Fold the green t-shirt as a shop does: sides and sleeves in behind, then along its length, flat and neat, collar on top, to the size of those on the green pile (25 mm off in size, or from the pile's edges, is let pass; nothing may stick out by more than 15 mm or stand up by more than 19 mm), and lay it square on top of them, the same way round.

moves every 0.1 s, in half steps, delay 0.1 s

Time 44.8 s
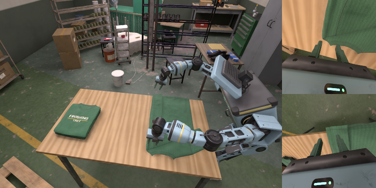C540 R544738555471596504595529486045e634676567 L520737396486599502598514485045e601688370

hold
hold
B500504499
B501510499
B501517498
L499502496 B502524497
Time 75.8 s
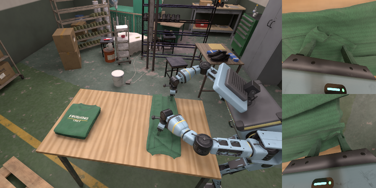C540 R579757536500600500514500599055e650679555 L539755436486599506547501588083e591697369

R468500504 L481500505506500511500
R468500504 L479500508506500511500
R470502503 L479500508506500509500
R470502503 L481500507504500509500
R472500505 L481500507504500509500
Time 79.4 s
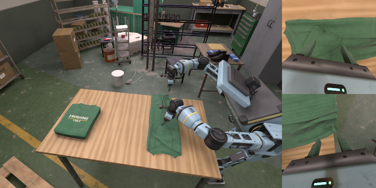C540 R571729541500600500505500600055e644670561 L545728440470595512538500592083e604682369

B488471522
B488469524
B487468525
B487467526
B486465526
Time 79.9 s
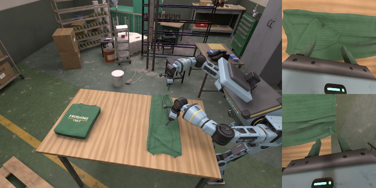C540 R569730545500600500496500600055e641670571 L553728441469595509530500595083e618682376

B486464527
B486463528
B485462529
B485461530
B485461530
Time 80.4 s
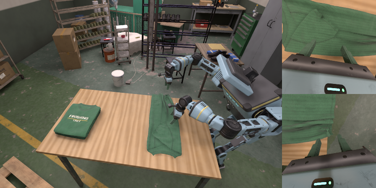C540 R566730549500600500485500599055e635670583 L562728444468595506519500598083e633682386

B484461530
B484460530
B484460531
B485460531
B485460530
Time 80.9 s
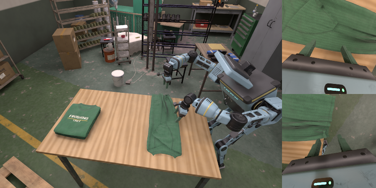C540 R563729553500600500474500596055e628670595 L571728449468595502507500600083e649682399

B485460530
B484461530
B485462530
B485462529
B485463528
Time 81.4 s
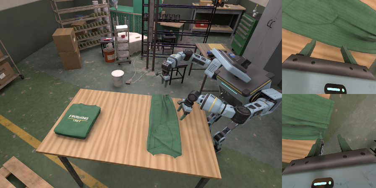C540 R560729557500600500463500593055e619670605 L579728454467595498496500600083e662682414

B486464527
B487465526
B487466526
B487468525
B488470523
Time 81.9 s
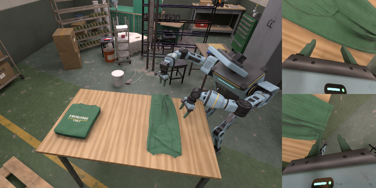C540 R556730560500600500453500588055e609670614 L586728459468595495486500599083e673682429

B488471522
B489473521
B490475520
B491477518
B491478516
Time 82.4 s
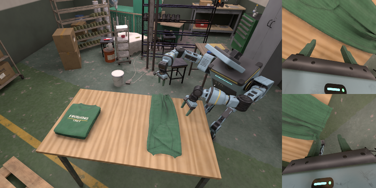C540 R553730562500600500446500584055e602670621 L591728464468595492478500597083e681682441

B492480515
B493483513
B494485511
B495487510
B496490509
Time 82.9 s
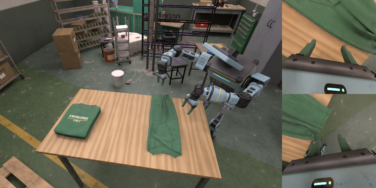C540 R551729563500600500442500581055e596670625 L594728468469595491473500596083e685682450

B496492506
B497494504
hold
B500499501
B500499501
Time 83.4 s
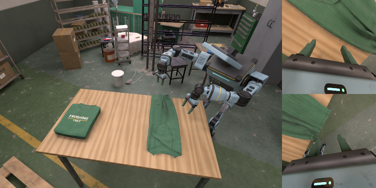C540 R550730564500600500441500580055e594670626 L595728469469595490471500596083e686682453

B500497502
B499495503
B499492505
B499490506
B498489507
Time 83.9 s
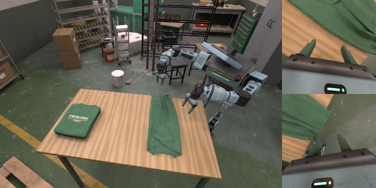C540 R549729564500600500440500580055e592670627 L595728469469595490470500595083e686682454

B498487508
B498485509
B498484511
B498482512
B498480513
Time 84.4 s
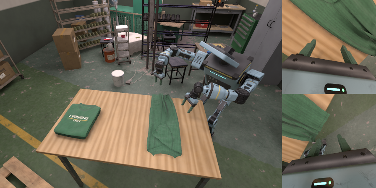C540 R546730565500600500437500577055e587670629 L595728472469595489466500594083e687682460

B498478513
B497477514
B497475516
B497473517
B497472518
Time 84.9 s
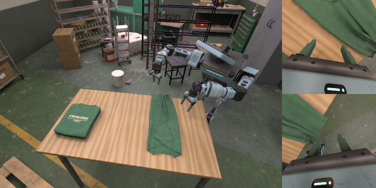C540 R540729565500600500433500574055e578670632 L594728476470595487461500592083e686682469

B497471519
B496470519
B496468520
B496467521
B496466521
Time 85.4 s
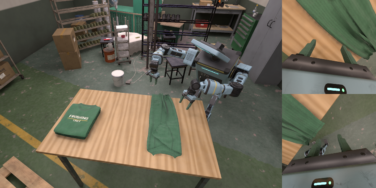C540 R532729566500600500427500569055e565670635 L593728481471595485454500589083e685682480

B496465522
B497464523
B496463523
B496462524
B496462524
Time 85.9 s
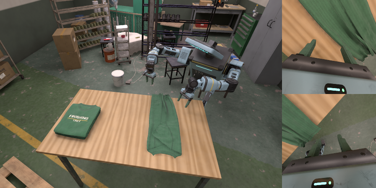C540 R523730566500600500422500563055e550670638 L591728486472595483448500585083e683682494

B496461525
B496461525
B496460525
B495460525
B495460525
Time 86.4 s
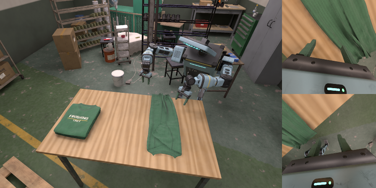C540 R512729566500600500416500554055e533670639 L588728493474595480439500579083e679682509

B496460525
B496460525
B496460526
B496460526
B496461525
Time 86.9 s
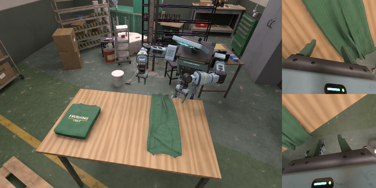C540 R502730564500600500411500546055e515670639 L585728499476595478431500573083e674682524

B496461524
B496461524
B495462524
B495463524
B496464523
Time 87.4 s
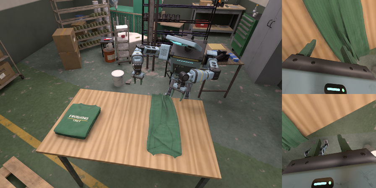C540 R492730561500600500407500537055e498670638 L580728504479595475425500566083e667682537

B497464522
B497465522
B496466522
B496467521
B496469520
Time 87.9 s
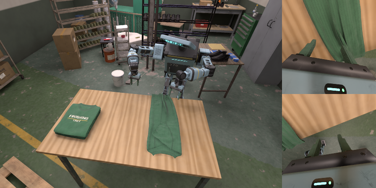C540 R484730558500600500404500529055e483670634 L577728509481595474419500559083e660682549

B497470519
B497471518
B497473517
B497474516
B497476516
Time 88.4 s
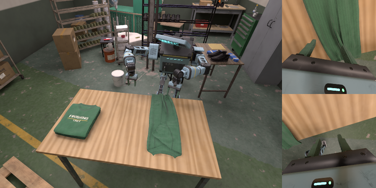C540 R477730555500600500402500522055e471670631 L573728512483595472415500553083e653682559

B497477515
B497479513
B498481512
B498482511
B498484510
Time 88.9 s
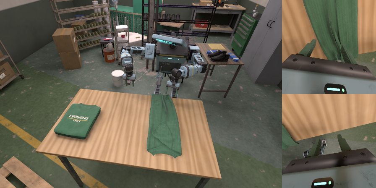C540 R472729552500600500401500517055e461670628 L570728515484595471413500549083e648682566

B498486509
B499488508
B499490507
B499492505
B499493504
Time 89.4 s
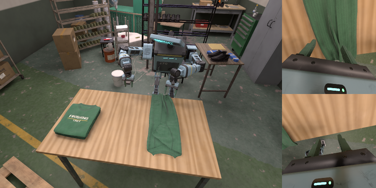C540 R470730550500600500401500514055e456670625 L569728516485595471411500546083e644682570

B499495503
hold
hold
hold
hold
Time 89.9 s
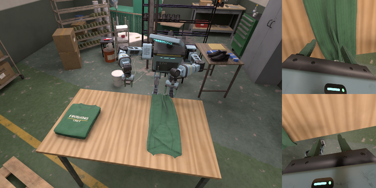C540 R469729550500600500401500513055e454670625 L568728516485595471411500546083e643682571

L496500503500502502500
L489500506501504506500
L483502509504506509500
L476502512504508513500e504500499
L467500518505512517500e508500501
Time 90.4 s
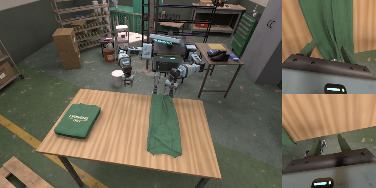C540 R469729550500600500401500513055e454670625 L566728517481594473412496548083e644683571

L460498524506514521500e510506500
L454496528507516527500e508508497
L449490533508516531500e512510498
L444482537508516535500e514510500
L440474539509516539500e516508501
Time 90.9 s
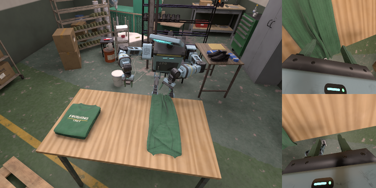C540 R469730550500600500401500513055e454670625 L553726525454587484425472559083e646685570

L442466541510516543500e516514499
L443456543508514547500e518516499
L446448540509510549500e525516502
L453434535510506553500e522514500
L461428529510504555500e525516502
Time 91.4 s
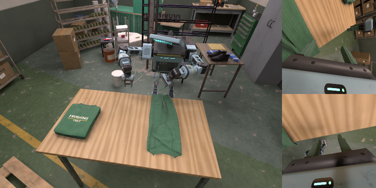C540 R469730550500600500401500513055e454670625 L538714537420560498452439564083e651688570

L469422522510498555500e520518500
L478416512511492553500e523518502
L490416500511486553500e523520502
L504418487513480552500e525520504
L516426475515474548500e527520505
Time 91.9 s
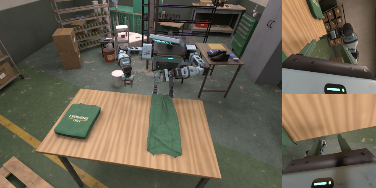C540 R469730550500600500401500513055e454670625 L532694540402518497483419556083e657692571

L526436465518470542500e525522506
L537450457521466537500e525520506
L546462451522462533500e525518506
L553484444527456528500e523522506
L554498448530458521500e521518506
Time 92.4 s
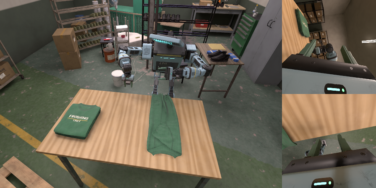C540 R469730550500600500401500513055e454670625 L541678529409483463503407536083e664696572

L555514456533462514500e519518507
L554532464536462508500e513520506
L554542472537464504500e513518506
L551554481536468500500e513516506
L549562491538470495500e513516506
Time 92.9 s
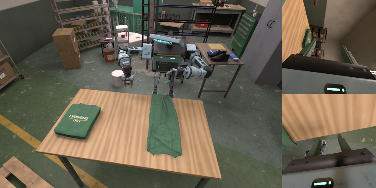C540 R469730550500600500401500513055e454670625 L556685519430493429505400505083e669701574

L549568499537472491500e509514504
L548570510536474485500e509512504
L546570518536478483500e507512505
L545568524533482482500e507512505
L544568529531484480500e509512504
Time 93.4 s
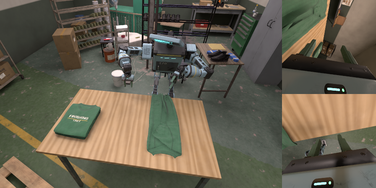C540 R469729550500600500401500513055e454670625 L570704521449527418496404471083e672705575

L540560531529488481500e509512504
L539552534525490481500e509508504
L537548534523492482500e505504503
L532542533521494482500e505506503
L528534530518496485500e500504502
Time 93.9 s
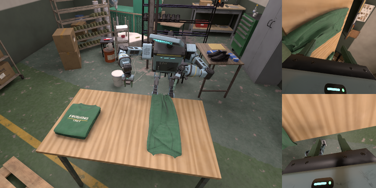C540 R469730550500600500401500513055e454670625 L581720530465554424484416448083e675708577

L523528526514496487500e502504502
L520522523512498488500e502504502
L515516518508498490500
L510510510505498495500
L505506505504500497500
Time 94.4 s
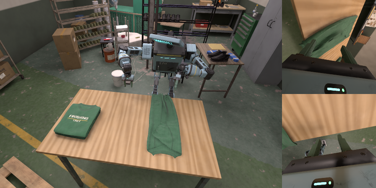C540 R469729550500600500401500513055e454670625 L586726536473566430477425438083e676709577

hold
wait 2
R498500500
R494498503500502502500
R489494504498504502500
R481490507496508503500
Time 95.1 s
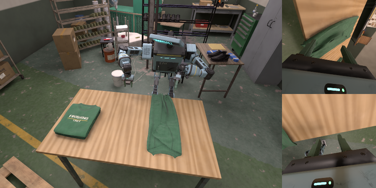C540 R468729550499600500401499514055e454670625 L586726537474567431476426437083e676709578

R475486510497510505500
R470484514497512507500e493484519
R464482517495514507500
R459480520496516509500
R456480524496518509500e488486533
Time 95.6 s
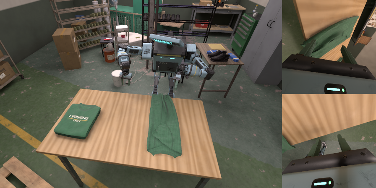C540 R461726553495600496403496524055e452667630 L586727536474567431476426437083e676709578

R452478527494522509500e485486541
R449476532491524508500e483488544
R447480536491524508500e482492548
R450482537491526508500e483494550
R451484541491528508500e483500550
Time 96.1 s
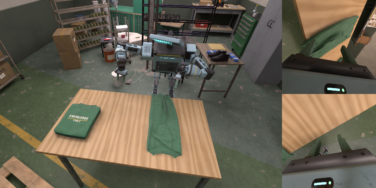C540 R448720561486599492411491544055e447664642 L586726537474567431476426437083e676709578

R451488543491530506500e483502554
R455492545489530504500e484508556 L500500500
R461496544488530502500e484512558
R465502543488528500500e483522554
R473508539487528498500e485526551
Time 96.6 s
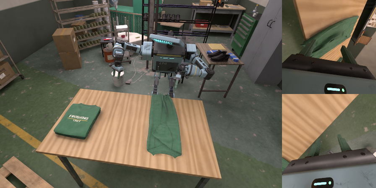C540 R436717573478597487427493568055e443666657 L586726537474567431476426437083e676709578

R480514536487528496500e486530549
R489516530485528497500e488536545
R498520525485526495500e489542541
R505526519484524493500e490548536
R512532512484524491500e492552524
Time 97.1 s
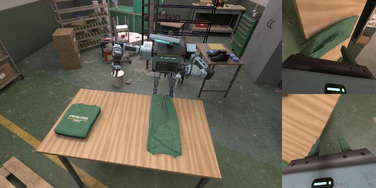C540 R432721582478595479447506584055e439676670 L586726537474567431476426437083e676709578

R521538504486524488500e493560518
R530542497486522488500e497566507
R538544487486520488500e498568498 Le502500500
R547542477485518486500e500570490
R558536469485516486500e502566479
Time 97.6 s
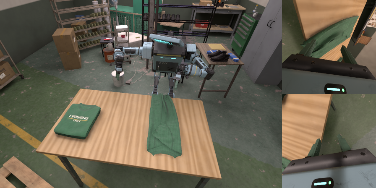C540 R438731583481594470465522591055e437693674 L586726537474567431476426437083e676709578

R569530463483512487500e507566470
R577522456483510487500e509564462
R583514453483508487500e512552453
R587506452484506489500e513544449
R591500451484504489500e516540444
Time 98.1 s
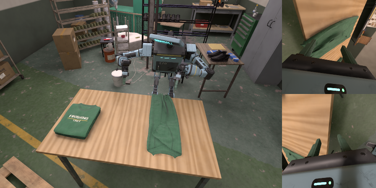C540 R459739571489590457482541589055e439710665 L586726537474567431476426437083e676709577

R593496451484504489500e520536440
R595494453484504489500e521530437
R595490454484502489500e525524435
R594486457484502491500e527518434
R591484461484502493500e529512436
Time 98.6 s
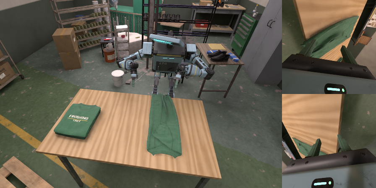C540 R485737558496583444490556582055e445720648 L586727537474567431476426437083e676709577

R588482468486502492500e528506440
R581480473486500492500e527502446
R575480478487498494500e526500451
R568480482487498496500e524496455
R560480485489500496500e523492459
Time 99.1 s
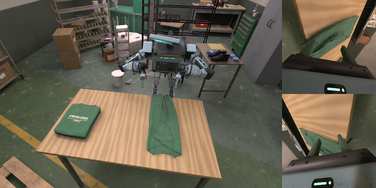C540 R509732549501574433495567574055e453721631 L586727537474567431476426437083e676709577

R553482490491500496500e520492466
R543484492491498497500e515494473
R533488494493498497500e513494479
R526490497496498499500e509496484
R518494499498498498500e506496491
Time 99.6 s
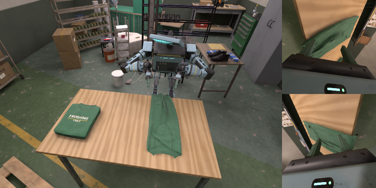C540 R522727546503568427496573568055e458719622 L586727537474567431476426437083e676709577

hold
hold
hold
hold
R503504506 L499504506
R504508511 L498508513500500500497
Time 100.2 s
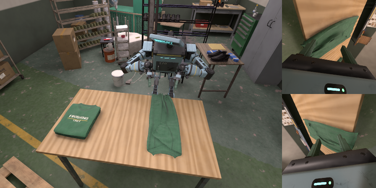C540 R525726546505567426496574567055e459719621 L586726537474567431476426437083e676709578

R507516519 L497514519
R508522523498500500500 L496520525498500500496
R511528528492500499500 L495526531494500503500
R514530530486500500500 L494528534489500506497
R515532530484498499500 L494530534483502507500
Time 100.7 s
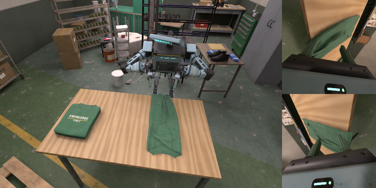C540 R527731551505565424496576565055e458722624 L586731542473565429477424439076e676713578

R515532530482498499500 L494528534481502507496
R514534530480498500500 L494530534481502507500
R511534528479498498500 L493532532483502507497
R510536525481498497500 L493534530483502507500
R510538523482498499500 L494536525481502507496
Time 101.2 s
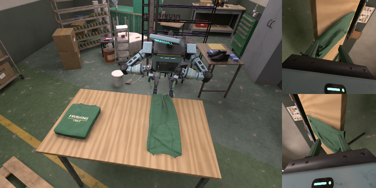C540 R531740560507550414497586550055e456731634 L584739551468551420482414453066e677723582

R512538522480498500500 L496538523481502507500
R510538521480498500500 L496538521481502507497
R507540515479498498500 L495540519481502507500
R506542511479498498500e502522536 L497540515483502507500e504530522
R504540509482498499500 L498536511485502507500e505524517
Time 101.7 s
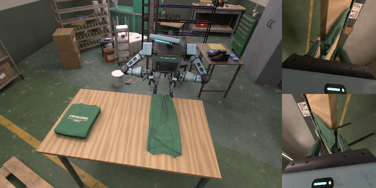C540 R533751565509533406497594533055e456740645 L583750558463533413487406469059e678734589

R501532506486500500500 L499532506487502506496e503522518
R500524502490500500500 L499526504489502504500e502516514
R502518500492498499500 L500516500492500501500
R500510500 L500508500
hold
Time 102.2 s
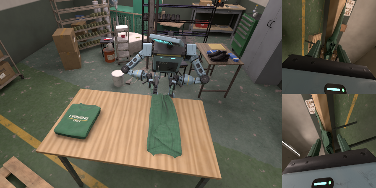C540 R534759567510521403498598520055e457744651 L582758559461521410491402481055e679739593

hold
R501498492500502500500 L493500495500500502500
R501498484500504500500 L485500486498498502503
R502500475500504500500 L478500480498496500500
R501500469498504500500 L475500476498494500500
